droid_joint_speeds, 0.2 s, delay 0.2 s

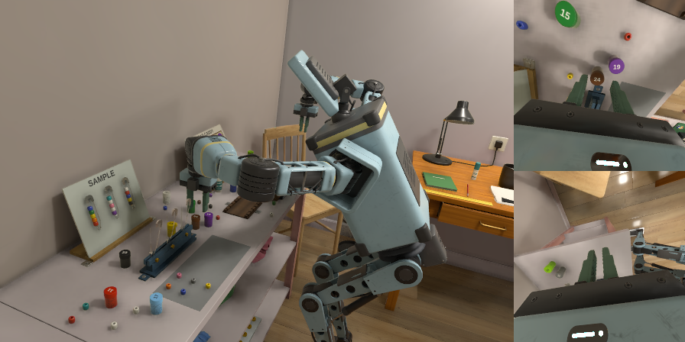R joints 38 113 7 121 115 -88 122, 380 -424 182, 0 -1 -100, -100 2 -1, 13. L joints 143 64 -109 103 -82 86 -51, 509 375 81, 0 -1 -100, -100 -4 0, 42. Torso joints 301. Base. Camera -43 1348 677, 32 -87 -38, -92 -37 8

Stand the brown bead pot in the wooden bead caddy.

[0.00, 0.00, 0.00, 0.00, 0.00, 0.00, 0.00, 0.88, 0.00, 0.00, 0.00, 0.00, 0.00, 0.00, 0.00, 0.62, 0.000, 0.000, 0.000, 0.00]
